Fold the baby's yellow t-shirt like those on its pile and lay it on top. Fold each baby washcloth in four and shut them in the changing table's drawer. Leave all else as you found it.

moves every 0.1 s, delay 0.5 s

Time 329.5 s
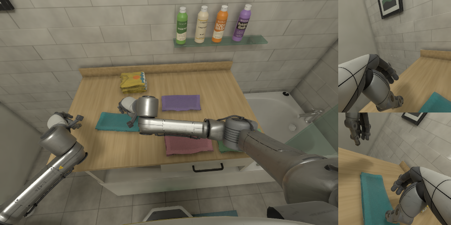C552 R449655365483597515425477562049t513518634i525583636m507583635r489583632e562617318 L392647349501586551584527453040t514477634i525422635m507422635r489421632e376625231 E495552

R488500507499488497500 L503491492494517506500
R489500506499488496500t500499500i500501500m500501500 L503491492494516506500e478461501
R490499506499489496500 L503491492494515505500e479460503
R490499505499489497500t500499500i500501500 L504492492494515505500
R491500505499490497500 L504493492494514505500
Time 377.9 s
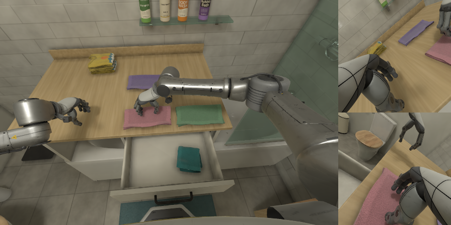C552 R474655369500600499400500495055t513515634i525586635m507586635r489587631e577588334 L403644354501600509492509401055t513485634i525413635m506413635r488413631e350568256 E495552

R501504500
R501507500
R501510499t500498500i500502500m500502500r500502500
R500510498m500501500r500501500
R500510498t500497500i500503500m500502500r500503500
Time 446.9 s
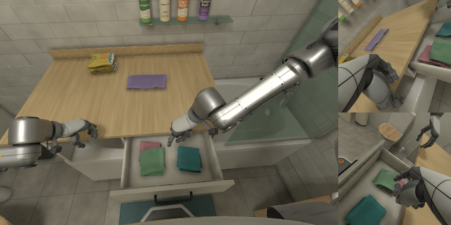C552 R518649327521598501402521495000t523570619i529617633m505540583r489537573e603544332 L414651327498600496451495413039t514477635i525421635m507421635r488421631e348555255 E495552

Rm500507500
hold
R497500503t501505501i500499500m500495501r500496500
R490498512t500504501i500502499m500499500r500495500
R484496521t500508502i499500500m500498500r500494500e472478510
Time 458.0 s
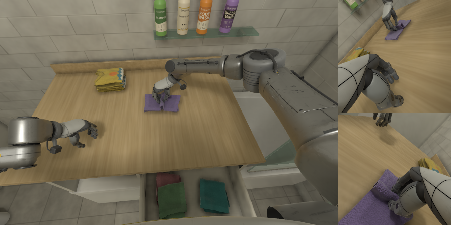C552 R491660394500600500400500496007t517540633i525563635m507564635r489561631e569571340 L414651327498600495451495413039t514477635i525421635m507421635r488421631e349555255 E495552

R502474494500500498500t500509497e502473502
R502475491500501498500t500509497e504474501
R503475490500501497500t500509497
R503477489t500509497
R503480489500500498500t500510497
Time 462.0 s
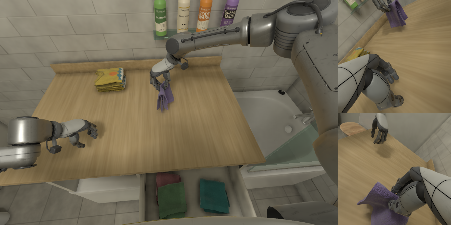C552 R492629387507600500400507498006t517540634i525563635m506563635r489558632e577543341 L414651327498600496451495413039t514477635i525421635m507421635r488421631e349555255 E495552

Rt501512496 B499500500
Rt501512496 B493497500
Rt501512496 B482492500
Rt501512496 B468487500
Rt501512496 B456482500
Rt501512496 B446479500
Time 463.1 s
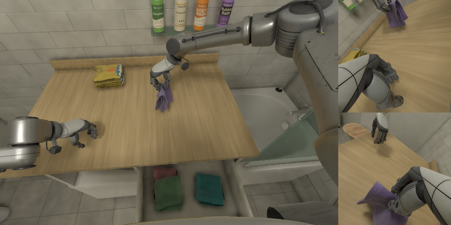C553 R493629385507600499400507498006t517540634i525563635m506563635r489558632e579542338 L415651326498600495451495413039t514477635i525421635m507421635r488421631e349554252 E495552

Rt501512496 B470487500
Rt501512496 B483493500
Rt501512496
Rt501512496
Rt501512496
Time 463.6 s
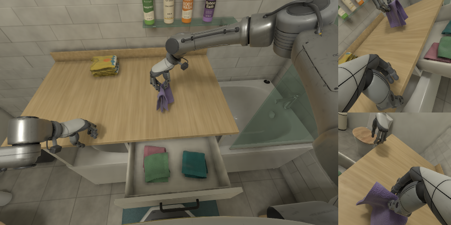C552 R492629387507600500400507498006t517540634i525563635m506563635r489558632e576543342 L414650328497600496451495413039t514477635i525421635m507421635r488421631e348555256 E495552

Rt501512496
Rt501512496
Rt501512496
Rt501512496
Rt501512496
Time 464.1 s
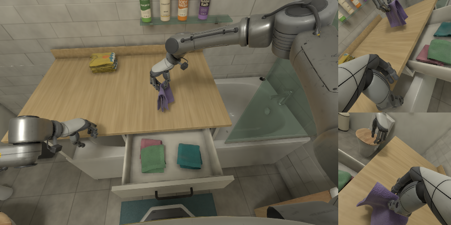C552 R492629388507600500400507498006t517540634i525563635m506563635r489558632e576544343 L414650329497600496451495413039t514477635i525421635m507421635r488421631e348555258 E495552

Rt501512496
Rt501512496
Rt501512496
Rt501512496
Rt501512496
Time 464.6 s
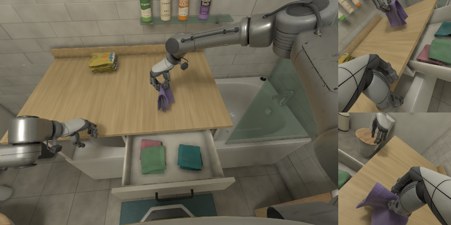C552 R492629387507600500400507498006t517540634i525563635m506563635r489558632e577543341 L414651328497600496451495413039t514477635i525421635m507421635r488421631e348555256 E495552

Rt501512496
Rt501512496
Rt501512496
Rt501512496
Rt501512496
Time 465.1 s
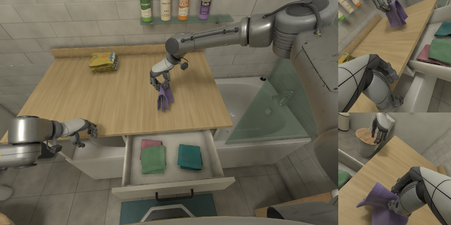C552 R492629387507600500400507498006t517540634i525563635m506563635r489558632e577543341 L414651328498600495451495413039t514477635i525421635m507421635r488421631e349555256 E495552

Rt501512496
Rt501512496
Rt501512496
Rt501512496
Rt501512496
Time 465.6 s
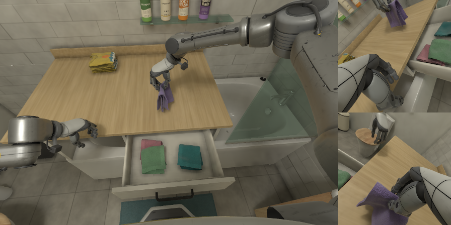C552 R492629387507600500400507498006t517540634i525563635m506563635r489558632e577543341 L414651328498600496451495413039t514477635i525421635m507421635r488421631e349555256 E495552

Rt501512496
Rt501512496
Rt501512496
Rt501512496
Rt501512496
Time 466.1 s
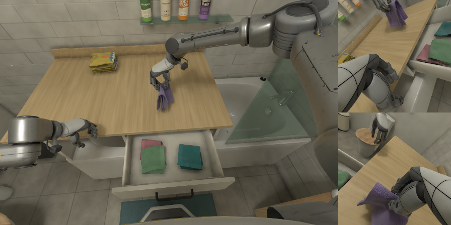C552 R492629387507600500400507498006t517540634i525563635m506563635r489558632e577543341 L414651328498600496451495413039t514477635i525421635m507421635r488421631e349555256 E495552

Rt501512496
Rt501512496
Rt501512496
Rt501512496
Rt501512496
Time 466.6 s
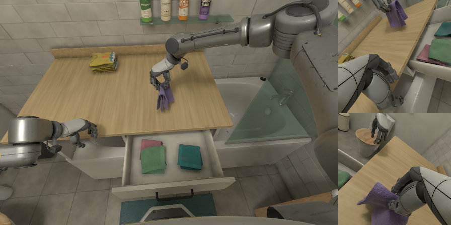C552 R492629387507600500400507498006t517540634i525563635m506563635r489558632e577543341 L414651328498600496451495413039t514477635i525421635m507421635r488421631e349555256 E495552

Rt501512496
R505500494t501512496
R511500485500501498500t501512496
R517499477500501497500t501512496
R520499472500502496500t501512496
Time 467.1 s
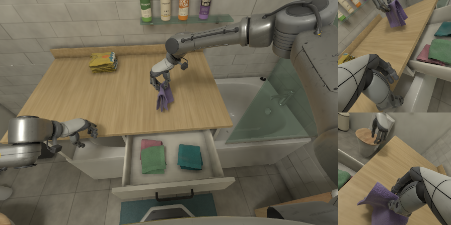C552 R492629387507600500400507498006t517540634i525563635m506563635r489558632e577543341 L414651328498600496451495413039t514477635i525421635m507421635r488421631e349555256 E495552

R522499470500502496500t501512496e517472491
R524500468500502496500t501512496e514471491
R525500466499502496500t501512496e513471490
R525501465499502495500t501512496
R527501464500502495500t501512496
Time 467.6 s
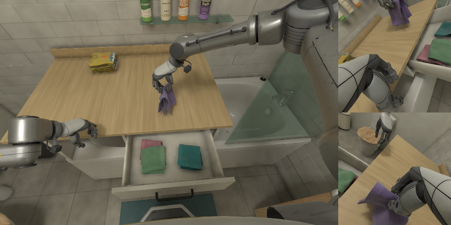C552 R497629381510600500400510499006t517540634i525563635m506563635r489558632e581540340 L414651328498600495451495413039t514477635i525421635m507421635r488421631e349555256 E495552

R527501463500502495500t501512496
R529502461499502495500t501513496
R530504459499502496500t501513496
R531507458499502497500t501513496
R532511458499502497500t501513496r500499500
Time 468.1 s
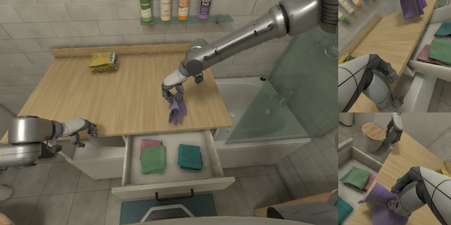C552 R509629365518598499402518503007t517540634i525562635m506563635r489558632e588526336 L414651328498600495451495413039t514477635i525421635m507421635r488421631e348555256 E495552

R529515462500502497500t501513496
R524517469t501513496
R518520477499501498500t501513495m500495498
R513525484499501498500t501513495
R510531488t501513495
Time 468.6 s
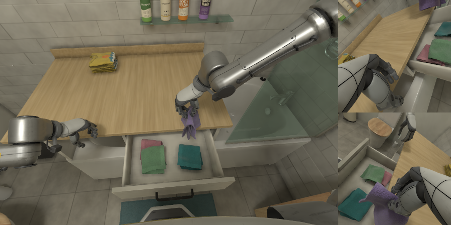C552 R524630345524597498403524506007t517540634i525562635m506563635r489558632e599519329 L414651328498600496451495413039t514477635i525421635m507421635r488421631e349555256 E495552

R508536491500501499500t501513496i499492498
R507538493t501513496e503529503
R505538495t501513496e502528503
R503529497500500500500t501514495r500499500
R501515498t501514495
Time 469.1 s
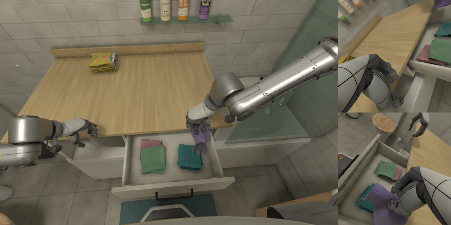C552 R534640333528596497404528508007t517540634i525562635m507563635r489558632e612530325 L414651328498600496451495413039t514477635i525421635m507421635r488421631e348555256 E495552

Rt501514495
R500501499t501514495
Rt501514495
Rt501514495
Rt501514495
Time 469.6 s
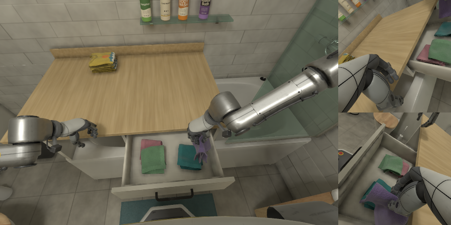C552 R536656330529596497405529509006t517539634i525561635m507562635r489557632e614546326 L414650328497600495451495413039t514477635i525421635m507421635r488421631e348555256 E495552

Rt501514495
Rt501514495
Rt501514495
Rt501514495
Rt501514495
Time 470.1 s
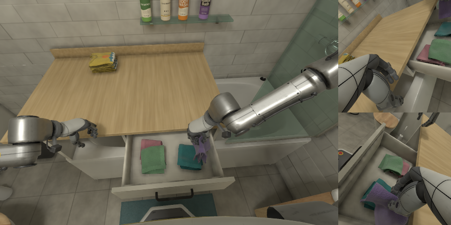C552 R536657330529596497405529509006t517539634i525561635m507562635r489557632e614547326 L414650328497600496451495413039t514477635i525421635m507421635r488421631e348555256 E495552

Rt501514495
Rt501514495
Rt501514495
Rt501514495
R502503499t501514495
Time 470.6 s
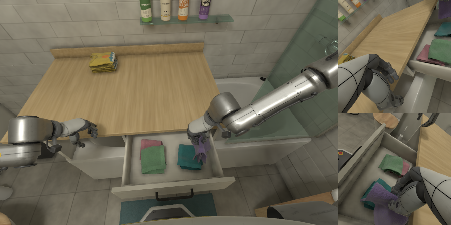C552 R536657330529596497405529509006t517539634i525561635m507562635r489557632e614547326 L414650328497600496451495413039t514477635i525421635m507421635r488421631e348555256 E495552

R504509499500501499500t501514495
R506514499500501498500t501514495
R508517498500500498500t501514495
R509517498500499498500t501514495
R511515498500500498500t501514495
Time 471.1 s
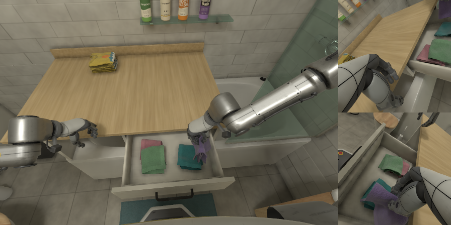C552 R536657330529596497405529509006t517539634i525561635m507562635r489557632e614547326 L414650328497600496451495413039t514477635i525421635m507421635r488421631e348555256 E495552

R514514498500500498500t501514495
R518512497501500498500t501514495
R519512497500500498500t501514495
R515514497500500497500t501514495
R507515499500500497500t501514495
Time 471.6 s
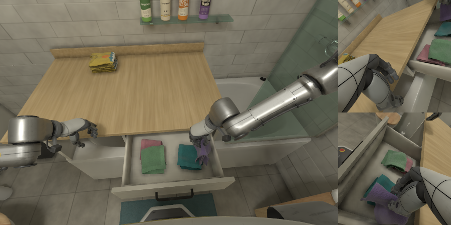C552 R540664330532595496406532509006t517539634i525561635m507562635r489557632e614552326 L414650328497600496451495413039t514477635i525421635m507421635r488421631e348555256 E495552

R498516500500500497500t501514495
R491515500t501515495
R485510501500500498500t501515495
R481505501t501514495
R479503501t501514495
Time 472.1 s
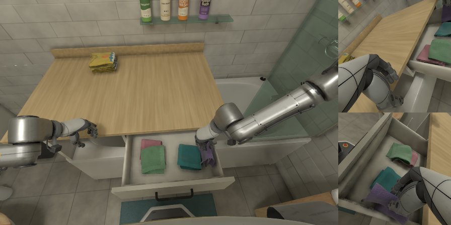C552 R548670329535593496407536509006t517539634i525561635m507562635r489557632e617555324 L414650328497600496451495413039t514477635i525421635m507421635r488421631e348555256 E495552

R480504501500500499500t501515495
R481504501t501515495e480501511
R482505502500500499500t501514495e482500510
R484505501t501514495e483503508
R487505500501500499500t501514495e488502506
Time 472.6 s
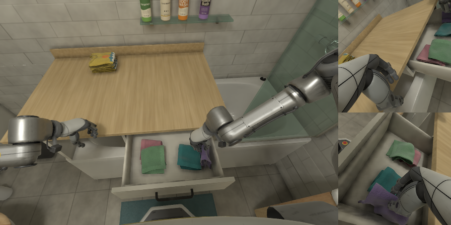C552 R541675330539592496408539509006t517539634i525561635m507562635r489557632e611561328 L414650328497600496451495413039t514477635i525421635m507421635r488421631e348555256 E495552

R493502500t501514495
Rt501514495
Rt501514495
R501501499t501514495
Rt501514495
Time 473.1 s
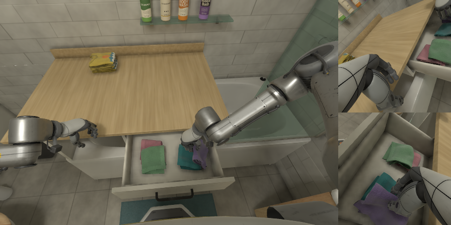C552 R532677331540591495409540509006t517539634i525561635m507562635r489557632e602564333 L414651328498600496451495413039t514477635i525421635m507421635r488421631e348555256 E495552

Rt501514495
Rt501514495
Rt501514495
R500501499t501514495
R495504500t501514495
R490507501500500499500t501514495
R487509501t501514495
R485509501500500499500t501514495
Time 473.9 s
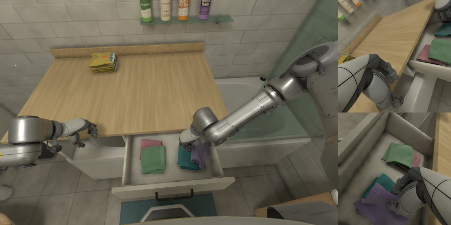C552 R531678331540591496409541509006t517539634i525561635m507562635r489557632e600565333 L414651328498600496451495413039t514477635i525421635m507421635r488421631e348555256 E495552

R485510501t501514495
R485511500t501514495
R486512500t501514495
R485513500500500500500t501514495
R486512501t501514495
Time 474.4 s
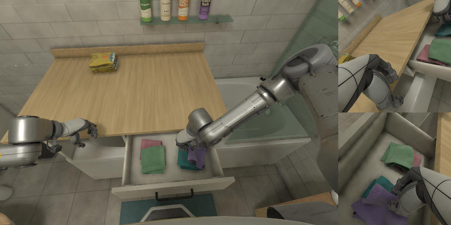C552 R527680331541591496410542509006t517539634i525561635m507562635r489557632e596567335 L414651328497600496451495413039t514477635i525421635m507421635r488421631e348555256 E495552

R487512501t501514495
R488511501t501514495
R490511500t501514495
R494507500t501514495
Rt501514495
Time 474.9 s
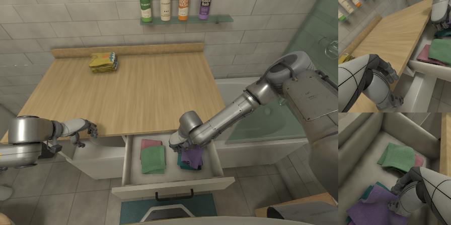C552 R519686332542591496410542509006t517539634i525561635m507562635r489557632e588573337 L414651328497600496451495413039t514477635i525421635m507421635r488421631e348555256 E495552

Rt501514495
Rt501514495
Rt501514495
Rt501514495
Rt501514496m500495499
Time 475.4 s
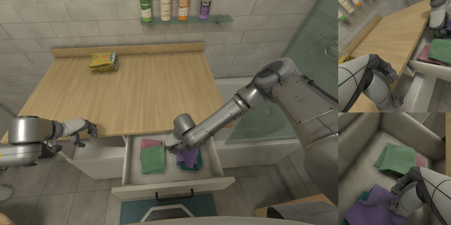C552 R514690332542591496410542509006t517539634i525561635m507562635r489557632e582578337 L414651328498600496451495413039t514477635i525421635m507421635r488421631e349555256 E495552

R500501499500500502500t501510497i499495498m500497499r500501500
R499500499500500503500t500503499i500500499m499500500r500505500
R499500499501500504500t499497500i500504500m500504500r500508499
R499500500501500504500t500498500i500502500m500501500r500506499
R499500500500500504500t499495500i500504500m500504499r500506500
R498500500500500505500t500497500i500502500m500502500r500503500
R498500500501500505500t499494500i500505500m500505500r500505500
R498500500501500505500t500498500i500502500m500501500r500502500
